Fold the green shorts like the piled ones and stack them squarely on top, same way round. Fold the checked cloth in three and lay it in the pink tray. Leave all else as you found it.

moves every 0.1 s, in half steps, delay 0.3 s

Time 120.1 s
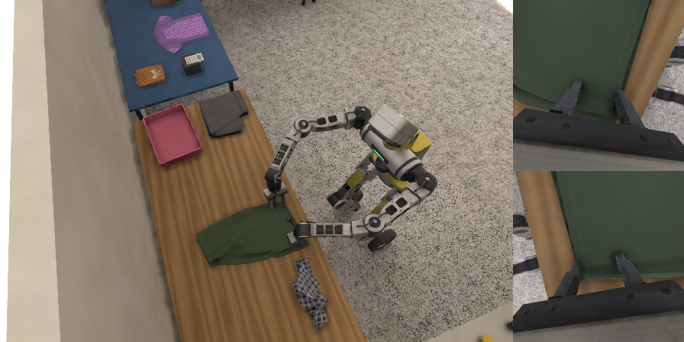C558 R505903443511597477410499456057e537836516 L524903399488597523590500544058e603844389

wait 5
R499510498500500500494 L498510501500500500494
L496508501
R497510497500500500494 L496508499500500500494
R495510497 L493508498500500500494
R493510498500500500494 L493508496500500500494
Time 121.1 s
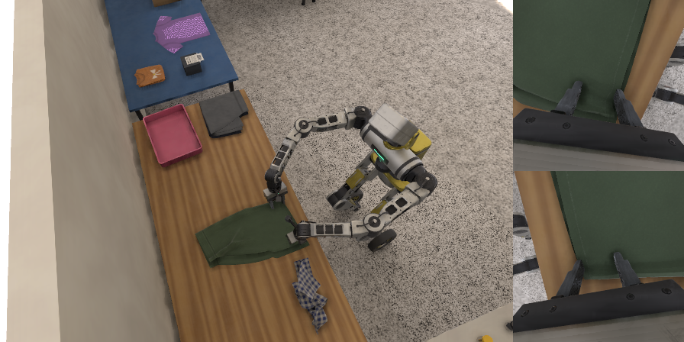C558 R505903443511597477410499456052e537836515 L524903400488597523590500544052e602844389

R493510496 L491508496500500500494
R493510496502500499494 L491508496500500500494
R493512496 L493510496500500500494
R491512496500500500494 L492508494500500500494
R491512496 L490508494500500500494
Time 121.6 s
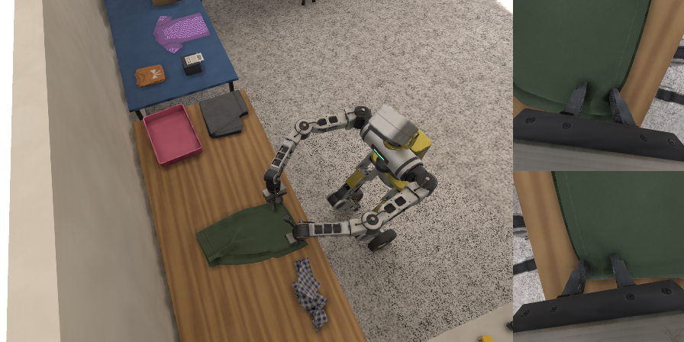C558 R504903442511597477410499456035e538837514 L523903399489597523590500544038e601844392

R493512498500500500494 L490510494500500500494
R493512498 L493510496500500500494
R491512498502500499494 L493510496498500501494
R491512496 L492510494498500501494
R493512498500500500494 L492510494
